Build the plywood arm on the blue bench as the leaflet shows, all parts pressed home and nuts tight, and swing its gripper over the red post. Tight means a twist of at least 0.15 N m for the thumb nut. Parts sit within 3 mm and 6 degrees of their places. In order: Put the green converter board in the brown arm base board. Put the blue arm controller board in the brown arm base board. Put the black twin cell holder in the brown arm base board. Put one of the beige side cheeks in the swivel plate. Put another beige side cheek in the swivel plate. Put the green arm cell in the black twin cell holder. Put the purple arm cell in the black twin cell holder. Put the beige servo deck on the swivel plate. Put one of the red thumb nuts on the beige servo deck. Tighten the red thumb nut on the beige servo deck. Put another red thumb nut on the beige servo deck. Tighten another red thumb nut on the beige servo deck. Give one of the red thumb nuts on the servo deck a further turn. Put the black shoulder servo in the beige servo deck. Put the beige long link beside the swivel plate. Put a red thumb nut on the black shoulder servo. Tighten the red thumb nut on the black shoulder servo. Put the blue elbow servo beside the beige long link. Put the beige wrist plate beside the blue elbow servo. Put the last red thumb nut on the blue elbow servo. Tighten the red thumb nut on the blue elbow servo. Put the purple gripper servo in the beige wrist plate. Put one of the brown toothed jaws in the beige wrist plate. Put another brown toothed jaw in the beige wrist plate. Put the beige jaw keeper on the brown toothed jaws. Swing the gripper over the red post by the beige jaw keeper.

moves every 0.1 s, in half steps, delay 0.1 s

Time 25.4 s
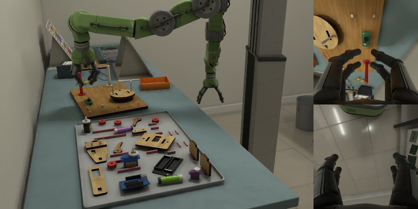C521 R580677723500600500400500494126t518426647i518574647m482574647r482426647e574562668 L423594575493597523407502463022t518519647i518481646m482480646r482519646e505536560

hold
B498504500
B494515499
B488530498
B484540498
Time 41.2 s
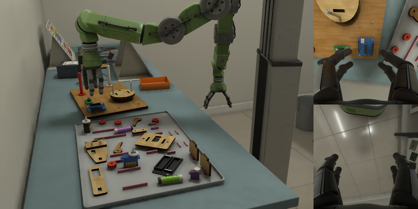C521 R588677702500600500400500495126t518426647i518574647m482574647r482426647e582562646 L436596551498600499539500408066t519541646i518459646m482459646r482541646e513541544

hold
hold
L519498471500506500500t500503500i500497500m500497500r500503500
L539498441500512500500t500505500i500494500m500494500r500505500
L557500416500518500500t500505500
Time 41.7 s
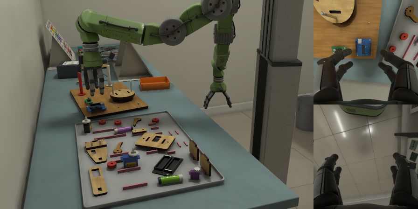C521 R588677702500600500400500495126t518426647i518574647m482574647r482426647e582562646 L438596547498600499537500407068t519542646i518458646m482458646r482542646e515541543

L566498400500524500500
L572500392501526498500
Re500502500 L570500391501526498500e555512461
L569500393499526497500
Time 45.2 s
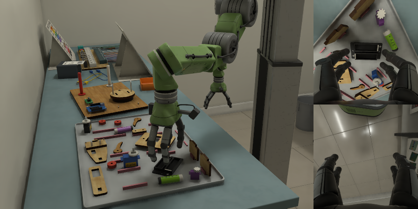C521 R588677702500600500400500495126t518426647i518574647m482574647r482426647e582564645 L504610447500600500456500410077t519546646i518454646m482454646r482546646e550552508

L502528501
L502522501500500500500
L502516501
L502514501
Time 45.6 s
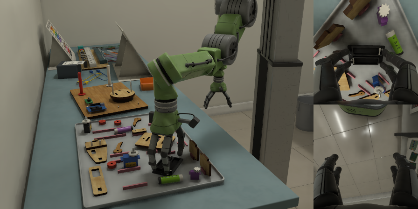C521 R588677702500600500400500495126t518426647i518574647m482574647r482426647e582564645 L504616447500600500456500410077t519546646i518454646m482454646r482546646e550553508

hold
Li500500501
Lr500502501
Lm500501501
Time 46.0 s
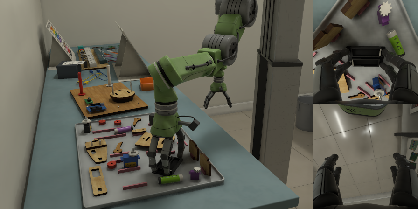C521 R588677702500600500400500495126t518426647i518574647m482574647r482426647e582564645 L504617447500600500456500410077t519546646i518453646m482453646r482545646e550553508

Lt500497500i500503500m500504500r500497500
Lt500495500i500505500m500506500r500495500
Lt500495500m500505500
Lt500495500i500505500m500506500r500495500
Lt500501500i500505500m500505500r500495500
Lt500501500i500505500m500501500r500495500
Lt500499500i500501500m500501500r500499500
Lt500493500i500508500m500509500r500491500
Lt500488499i500516499m500516499r500484499
Lt500485498i500521497m500521497r500478497
hold
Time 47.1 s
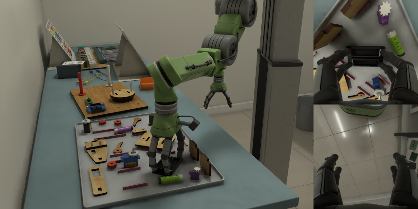C521 R588677702500600500400500495126t518426647i518574647m482574647r482426647e582564645 L504617447500600500456500410066t519541647i518458646m482459646r482541646e550553508

Lm500520497r500480497
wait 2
L503500503
L503494503
L502486501
L500476500
L502458501
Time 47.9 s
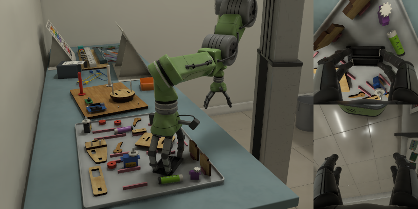C521 R588677702500600500400500495126t518426647i518574647m482574647r482426647e582564645 L504616447500600500456500410066t519541647i518459646m482459646r482541646e550553509

L502440501
L502430501
L502432501
L500440500
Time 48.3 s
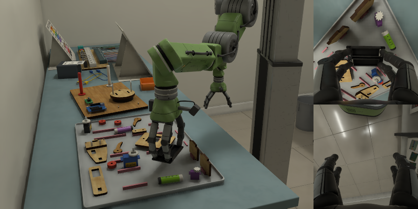C521 R588677702500600500400500495126t518426647i518574647m482574647r482426647e582564645 L504605447500600499456499410066t519541647i518459646m482459646r482541646e550550509

L500454500
L502474501
L502490501
hold
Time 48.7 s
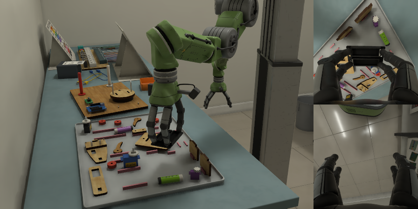C521 R588677702500600500400500495126t518426647i518574647m482574647r482426647e582564645 L504595447500600499456499410066t519541647i518459646m482459646r482541646e549547508

hold
hold
L492498532500506500500
L482498566500512500500
L471498594500516500500
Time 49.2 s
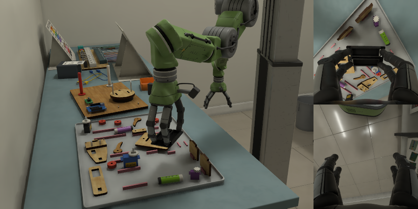C521 R588677702500600500400500495126t518426647i518574647m482574647r482426647e582564645 L503595449500600500454500411066t519541647i518459646m482459646r482541646e549547509

L466498612500520500500
L462498621500522500500
L458498619502522501500
L453500615503522499500
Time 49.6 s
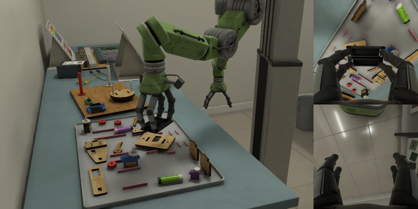C521 R588677702500600500400500495126t518426647i518574647m482574647r482426647e582564645 L496595471500600499443499418066t519541647i518459646m482459646r482541646e552550521

L451500614503522499500
L451498614502522501500
L452498617502522501500
L458500619502522501500
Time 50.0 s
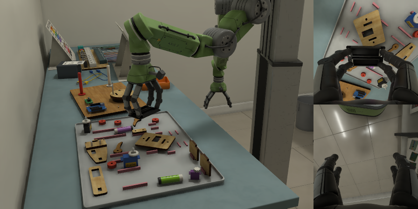C521 R588677702500600500400500495126t518426647i518574647m482574647r482426647e582564645 L485595496500600499430499428066t519541647i518459646m482459646r482541646e552551529

L462498619502522501500
L469498620502522501500
L472498621502522501500
L474498622502522501500
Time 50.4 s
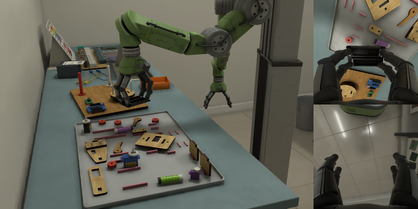C521 R588677702500600500400500495126t518426647i518574647m482574647r482426647e582564645 L477595521501600499420500441066t519541647i518459646m482459646r482541646e550551535

L474498622502522501500
L473502619504526502500
L471510614504526502500
L477530586502518501500
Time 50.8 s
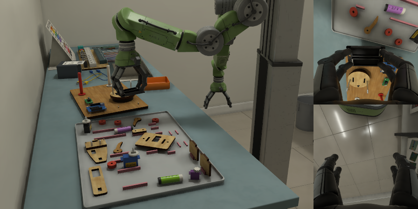C521 R588677702500600500400500495126t518426647i518574647m482574647r482426647e582564645 L471595547500600499411500455066t519541647i518459646m482459646r482541646e546551541

L486552557
L492560527
L499556508
L501542498
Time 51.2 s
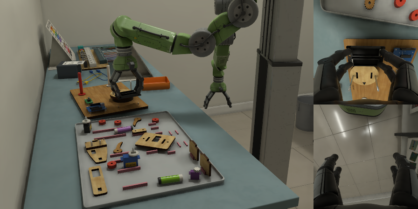C521 R588677702500600500400500495126t518426647i518574647m482574647r482426647e582564645 L468604561501600499407500463066t519541647i518459646m482459646r482541646e542554545

L502528496
L501514498
hold
hold
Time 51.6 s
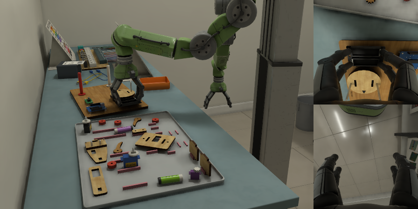C521 R588677702500600500400500495126t518426647i518574647m482574647r482426647e582564645 L468611561500600499407500462066t519541647i518459646m482459646r482541646e542556545

hold
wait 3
L502498496
hold
hold
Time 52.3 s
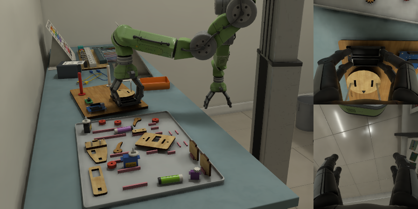C521 R588677702500600500400500495126t518426647i518574647m482574647r482426647e582564645 L467611560500600499407500463066t519541647i518459646m482459646r482541646e543556545

hold
L502502495
L503504493
hold
hold
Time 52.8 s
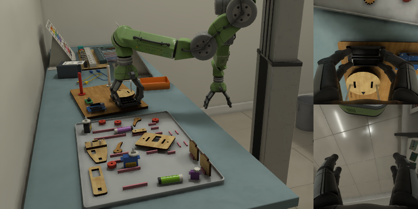C521 R588677702500600500400500495126t518426647i518574647m482574647r482426647e582564645 L467612560500600499407500463066t519541647i518459646m482459646r482541646e543556545

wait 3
L502498501
L504500502
L504500502503500499500
L503502499
L501504498500500500500
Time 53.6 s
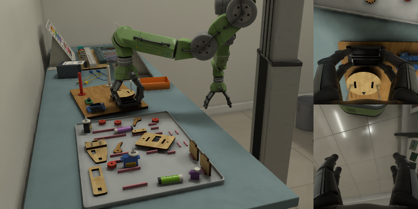C521 R588677702500600500400500495126t518426647i518574647m482574647r482426647e582564645 L468612560500600500407500463066t519541647i518459646m482459646r482541646e543556545

L503508499
L503508499
L501508498
L501506498
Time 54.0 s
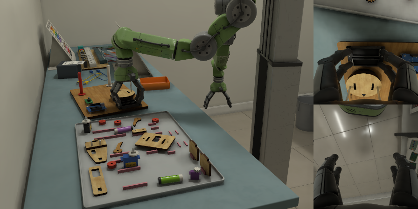C521 R588677702500600500400500495126t518426647i518574647m482574647r482426647e582564645 L468614560500600500407500463066t519541647i518459646m482459646r482541646e543556545

L503506499
L503506499
hold
hold
